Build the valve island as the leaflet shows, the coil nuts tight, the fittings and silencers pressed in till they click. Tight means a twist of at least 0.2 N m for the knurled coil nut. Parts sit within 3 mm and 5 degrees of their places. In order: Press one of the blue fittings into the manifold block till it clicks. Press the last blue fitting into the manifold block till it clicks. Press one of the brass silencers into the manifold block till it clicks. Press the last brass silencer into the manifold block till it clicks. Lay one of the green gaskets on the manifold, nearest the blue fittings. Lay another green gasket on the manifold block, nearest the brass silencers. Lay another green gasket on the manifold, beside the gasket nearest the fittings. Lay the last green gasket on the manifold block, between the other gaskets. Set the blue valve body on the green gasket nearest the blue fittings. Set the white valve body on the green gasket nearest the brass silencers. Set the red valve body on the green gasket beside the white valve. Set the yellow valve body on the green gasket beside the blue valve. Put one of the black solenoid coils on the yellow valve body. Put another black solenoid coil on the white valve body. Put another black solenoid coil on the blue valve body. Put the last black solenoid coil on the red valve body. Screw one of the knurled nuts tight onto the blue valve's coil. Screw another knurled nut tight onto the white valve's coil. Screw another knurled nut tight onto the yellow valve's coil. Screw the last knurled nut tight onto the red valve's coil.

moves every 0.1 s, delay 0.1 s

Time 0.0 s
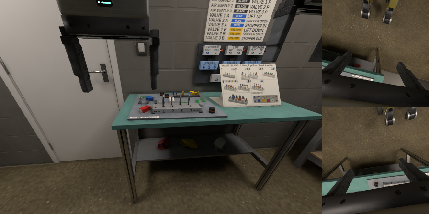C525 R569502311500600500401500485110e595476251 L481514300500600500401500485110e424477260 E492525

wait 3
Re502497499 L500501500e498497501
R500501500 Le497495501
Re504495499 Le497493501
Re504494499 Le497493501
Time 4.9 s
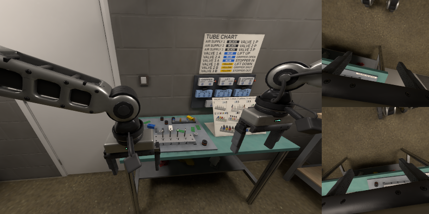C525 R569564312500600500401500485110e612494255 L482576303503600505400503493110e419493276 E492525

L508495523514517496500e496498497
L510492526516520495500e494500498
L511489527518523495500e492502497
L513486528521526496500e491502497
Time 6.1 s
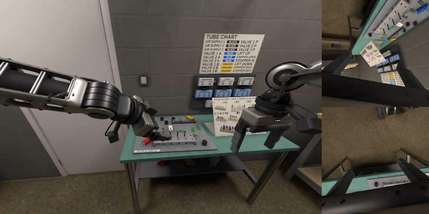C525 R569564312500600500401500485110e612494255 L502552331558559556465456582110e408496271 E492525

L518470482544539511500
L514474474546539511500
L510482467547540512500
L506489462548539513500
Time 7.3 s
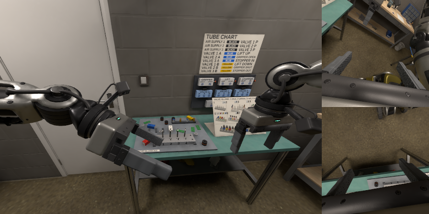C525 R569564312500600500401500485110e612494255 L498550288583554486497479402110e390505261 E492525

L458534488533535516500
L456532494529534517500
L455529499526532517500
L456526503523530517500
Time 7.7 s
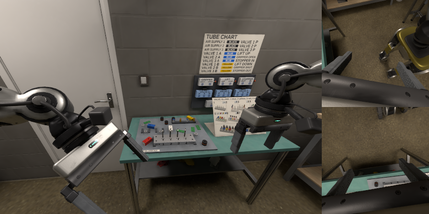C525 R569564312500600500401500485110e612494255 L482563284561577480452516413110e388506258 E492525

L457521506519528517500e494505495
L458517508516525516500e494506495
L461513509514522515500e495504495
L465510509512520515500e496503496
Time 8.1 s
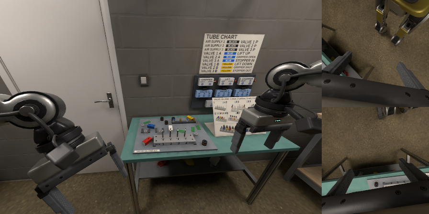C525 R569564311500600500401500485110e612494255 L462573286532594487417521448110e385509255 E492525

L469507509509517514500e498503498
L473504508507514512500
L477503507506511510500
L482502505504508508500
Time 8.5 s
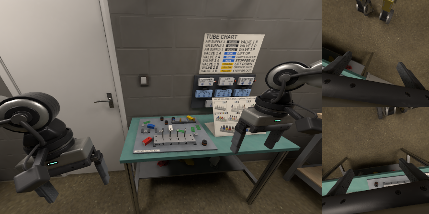C525 R569564311500600500401500485110e612494255 L447576290508600496403507477110e382510253 E492525

L488501504503506506500
L493500503502504504500
L496500501
hold
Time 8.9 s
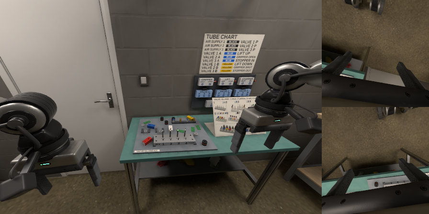C525 R569564312500600500401500485110e612494255 L442577292500600500401500486110e382510252 E492525

hold
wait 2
R501500499500501500500
R503500499500502501500
R504500499501503502500
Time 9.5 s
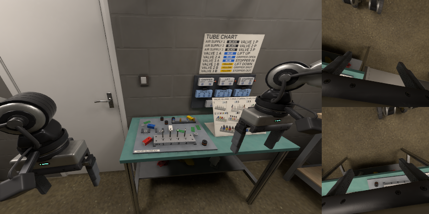C525 R569564311500600500401500486110e612494255 L442577292500600500401500485110e382510252 E492525

R506500499501504502500
R507501498501505503500
R507501498501506504500
R508502497501506504500e508508489
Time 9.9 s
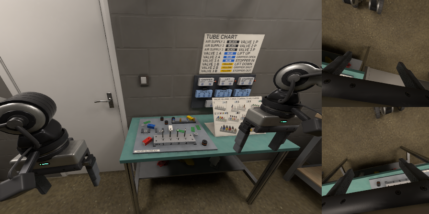C525 R572564311496600502400496493110e616498251 L442577292500600500401500485110e382510252 E492525

R508503497500507505500
R506504497500507506500 L500500500
R505506496500507507500
R503507496500508507500e512522489
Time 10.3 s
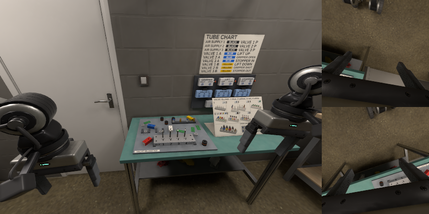C525 R575566309487599503401487503110e620504246 L442577292500600500401500485110e382510252 E492525

R501508496500507508500e512526491
R498509497500506509500e511526492
R494510497499505509500e510527496
R489511498498504509500e509529501
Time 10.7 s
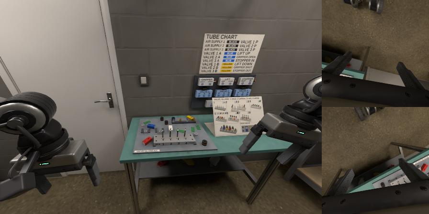C525 R575569308475597505404474513110e625515242 L442576292500600500401500485110e382510252 E492525

R485511499498503509500e508530503
R482510499498502509500e506530506
R479509500498500509500e504529510
R475508500498498508500e502525514
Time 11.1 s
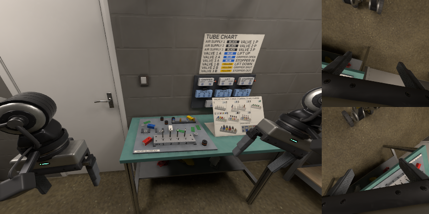C525 R569573307463593504409463518110e627525244 L442577292500600500401500485110e382510252 E492525

R472507500498497507500e501523518
R470505500498496506500
R469504499498494505500
R469503498498493503500e494514527 Le500500500
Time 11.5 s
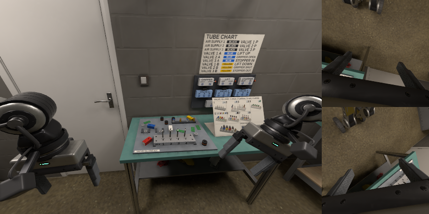C525 R556577307452588498413453514110e627538254 L442576292500600500401500485110e382510252 E492525

R470501498498493501500e493508529
R470499498499492499500e491503531
R472500496500492497500e490499530
R476500496501493496500e489495527
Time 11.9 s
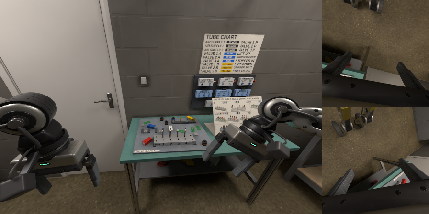C525 R543578306453588491412453506110e623540267 L442577292500600500401500485110e382510253 E492525

R480500496501493495500e488490525 Le499503500
R484500496501493493500e487487523
R487500496502494492500e487485521
R490500497502494491500e486481520
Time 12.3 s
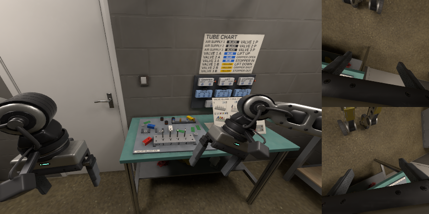C525 R534577304463592488408462495110e617534278 L442577292500600500401500485110e382511253 E492525

R494500498503495491500e487480516
R497500500504497491500e488478512
R499500500504498491500e488479510
R501500501503498491500e488477508
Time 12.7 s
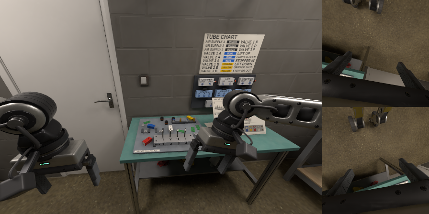C525 R532577304475596490404474488110e613527283 L442577292500600500401500485110e382511253 E492525

R503500501503498491500e489479506
R505499502504499491500e490481504
R506499502504500492500e490483503
R505498503503500493500e492484502
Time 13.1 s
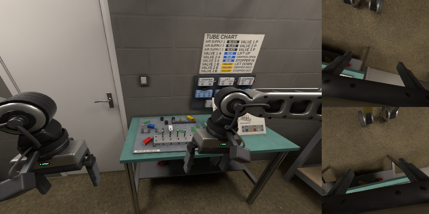C525 R534577304490599495402490485110e607516286 L442576292500600500401500485110e382511253 E492525

R505499503503500494500e493487501
R504499502502500495500e495489500
R503499501502501497500e496493500
R502499501501501498500
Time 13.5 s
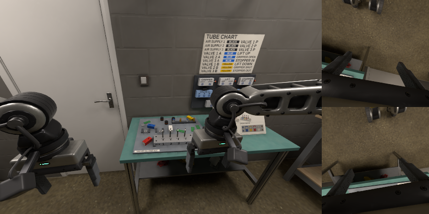C525 R535577305499600499401498485110e605511286 L442576292500600500401500485110e382511253 E492525

R502500501
R501500501
hold
hold
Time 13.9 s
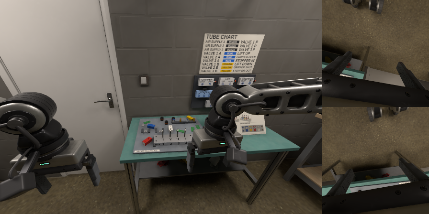C525 R536577306500600500401500486110e605511286 L442577292500600500401500485110e382511253 E492525

B502500497
B510500486
B522499469
L501501503 B533499453
R501501502500500500500 B540498442
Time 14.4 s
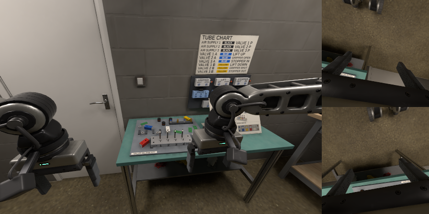C525 R536576306500600500401500486110e606512286 L442577292500600500401500485110e383511258 E492525

B543498438
B541498441
B534498450
B524499464
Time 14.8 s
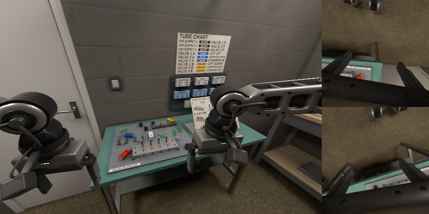C525 R536577306500600500401500486110e605511285 L442577292500600500401500485110e382511253 E492525

B512499482
B506500497
R499499499 L499499498 B511500503
B523500503
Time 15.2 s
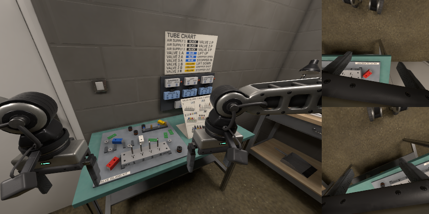C525 R536576306500600500401500486110e604511287 L442577292500600500401500485110e382511254 E492525

B536500503
B546500504
B554500505
B559500505
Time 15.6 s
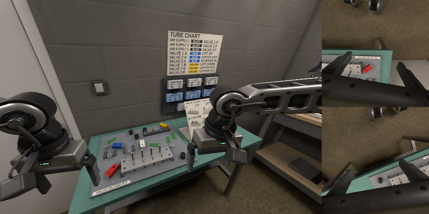C525 R536576306500600500401500486110e605511286 L442576292500600500401500485110e382511253 E492525

B563501506
B565501506
B565500506
B562500506
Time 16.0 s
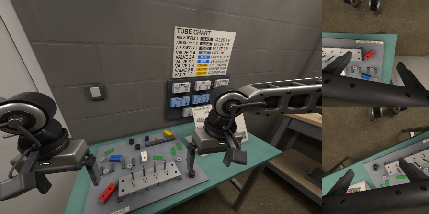C525 R536576306500600500401500486110e604511290 L442577292500600500401500485110e382511256 E492525

B557500505
R500500499 B551500505
B542500504
B532501503
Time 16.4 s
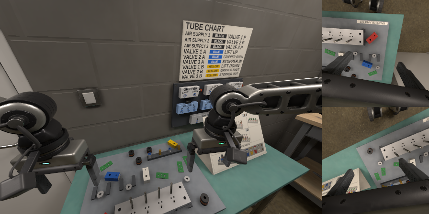C525 R536577306500600500401500486110e604511288 L442577292500600500401500485110e382511254 E492525

B522500502
B511500501
hold
hold
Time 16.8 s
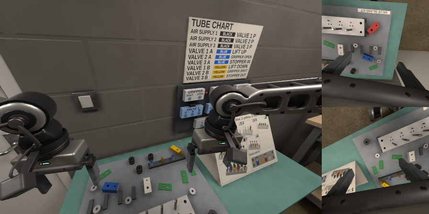C525 R536577306500600500401500486110e605511285 L442577292500600500401500485110e382511252 E492525

hold
hold
hold
hold
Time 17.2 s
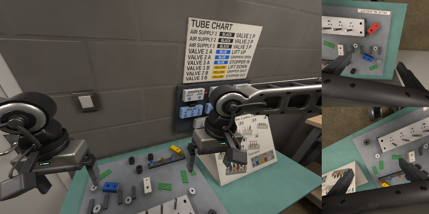C525 R536577306500600500401500486110e605511286 L442577292500600500401500485110e382511253 E492525

hold
E505512
E514538
E527570
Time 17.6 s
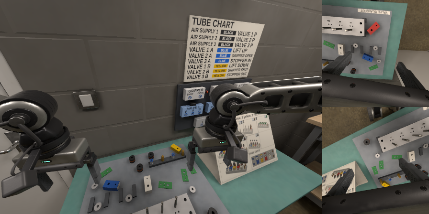C527 R537576305500600500401500487110e605511285 L443576293500600500401500486110e382510254 E492526

E536595
E539603
E533589
E522558
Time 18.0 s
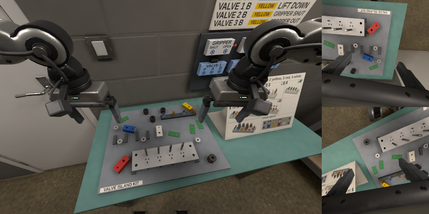C552 R549567303500600500400500503110e613502271 L454567305500600500400500503110e388501277 E502551

hold
hold
hold
hold
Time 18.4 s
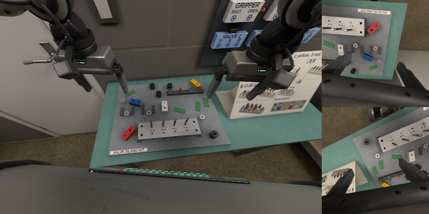C557 R552565302500600500400500507110e615500268 L457565308500600500400500506110e390499283 E504557

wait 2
R499503504
R498508511500499500460
R496518526500498500460
R494528541500496500460
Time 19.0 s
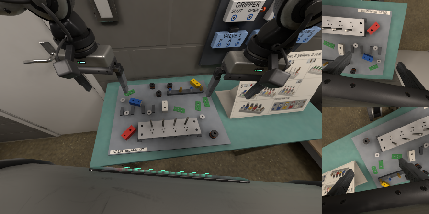C557 R551567304500600500400500506101e614500270 L457565308500600500400500506110e390499283 E504557

R493536553500495500461e475512536
R491540560500495500500e469515539
R491542562501495500500
R491543562501495500500
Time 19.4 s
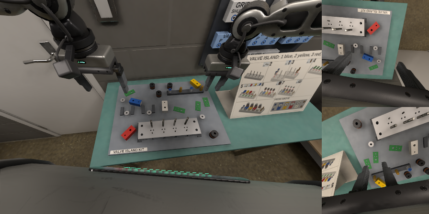C557 R548583329500600499400500499032e600509289 L457565308500600500400500506110e390499283 E504557

R491543558501495500500
R491541552501496500500
R494538538501497500500
R497533523
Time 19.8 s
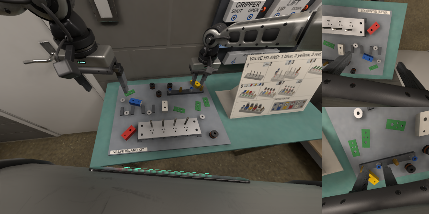C557 R544602353500600499400500493032e584523301 L457565308500600500400500506110e390499283 E504557

R499521511502499500500
R499510504
R499504501
hold
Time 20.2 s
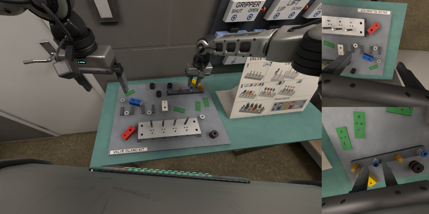C557 R544610357501600500400500491032e581527302 L457565308500600500400500506110e390499283 E504557

R500500500
hold
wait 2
R500502500
R500504500
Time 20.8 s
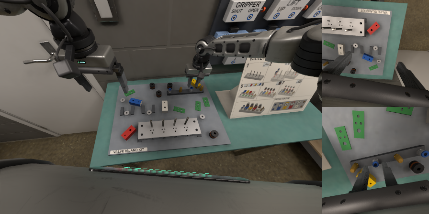C557 R543610357500600500400500491032e581528302 L457565308500600500400500506110e390499283 E504557

R500509500
R500514500
R499517500
R499516501
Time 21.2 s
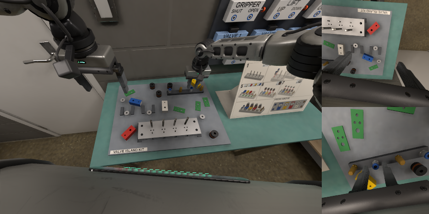C557 R543615357500600500400500491032e579531302 L457565308500600500400500506110e390499283 E504557

R500511500
R500506500
hold
hold
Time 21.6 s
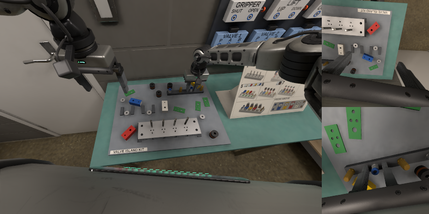C557 R543619357500600500400500491032e579533302 L457565308500600500400500506110e390499283 E504557

R500500500500500501468
hold
hold
hold
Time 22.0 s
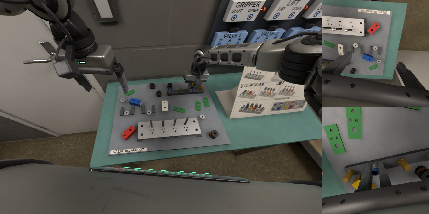C557 R543619357500600500400500491016e579533302 L457565308500600500400500506110e390499283 E504557

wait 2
R500491500 L500501502
R500481500 L499503505
R499463498e507474499 L498507511500499500500e500501502
R495449495 L497512519500497500500e504504507
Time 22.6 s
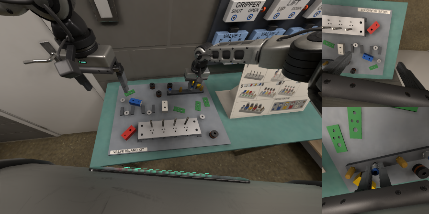C557 R543615357500600500400500491016e580531302 L457566309500600500400500506110e390499283 E504557

R484450484 L496517529500496500500
R472462471 L495522537500496500500
R462479460 L494525542500495500500
R456493454 L493525543501495500500
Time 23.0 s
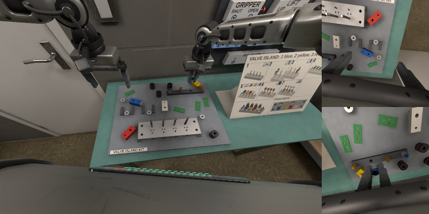C557 R534594348500600501400500491016e583515300 L455574324500600499400500500110e394504290 E504557

R453500451 L493526542501495500500
R452500451 L494526539501495500500e516510517
R452500452 L496525531501496500500
R453500451e466492507 L498523522501497500500
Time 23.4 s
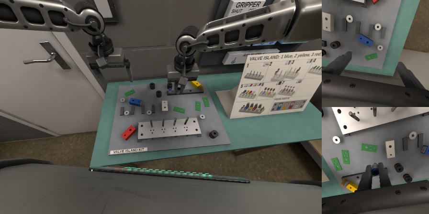C557 R517594329500600501400500491016e578512301 L452584339500600499400500493110e399508295 E504557

R453500451e462492506 L499519512
R453500451e458495505 L499513505
R453500452 L500508502
R456502454
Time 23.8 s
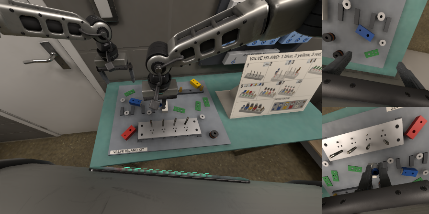C557 R493594305500600500400500491016e556509304 L452593346500600500400500491110e403512299 E504557

R464511462 L500501500
R473520472 L500500500
R485530485
R495534494
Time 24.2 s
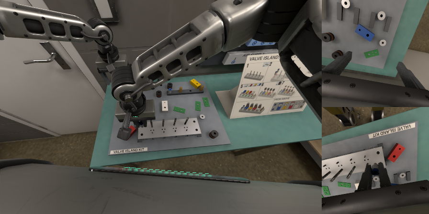C557 R479600290500600500400500491016e541514304 L452594346500600500400500491110e403513299 E504557

R499526499
R500515500
R500506501
hold
